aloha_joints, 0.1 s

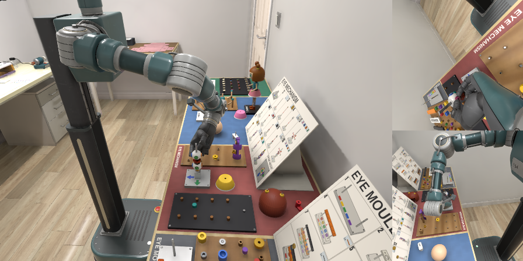R joints 81 14 -127 84 89 -109 -31, 405 -193 110, 0 -100 0, -50 0 -86, 3, tips 17 34 106, 18 58 108, 6 45 63, -10 42 56, -22 42 52. Torso joints 754. Base. Camera 472 -873 615, -8 85 -52, 100 8 -4
[1.409, 0.242, -2.217, 1.468, 1.553, -1.895, -0.539, 0.03, 0.017, 0.034, 0.106, 0.018, 0.058, 0.108, 0.006, 0.045, 0.063, -0.010, 0.042, 0.056, -0.022, 0.042, 0.052, 0.754, 0.000, 0.000, 0.000]

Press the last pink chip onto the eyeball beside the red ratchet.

[1.410, 0.250, -2.220, 1.472, 1.549, -1.892, -0.541, 0.00, 0.017, 0.040, 0.104, 0.019, 0.051, 0.105, 0.006, 0.045, 0.063, -0.010, 0.042, 0.057, -0.022, 0.042, 0.052, 0.754, 0.000, 0.000, 0.000]
